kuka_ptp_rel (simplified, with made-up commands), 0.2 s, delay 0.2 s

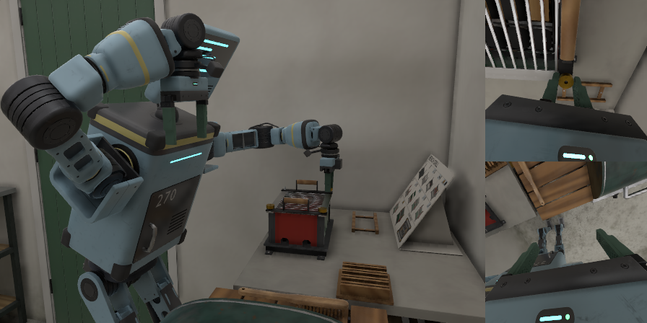R joints 160 54 -90 110 -47 115 -114, 325 -266 442, 0 0 -100, 0 -100 0, 110. L joints 111 74 -84 93 90 -96 -163, 467 495 162, 0 0 -100, 3 100 0, 27. Torso joints 450. Base. Camera 772 -968 532, -41 90 -18, 91 41 -2

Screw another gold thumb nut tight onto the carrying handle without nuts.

L: PTP_REL {A1 -0.28, A2 0.02, A3 0.35, A4 0.01, A5 -0.07, A6 -0.07, A7 6.35}
L: GRIP(41.7)
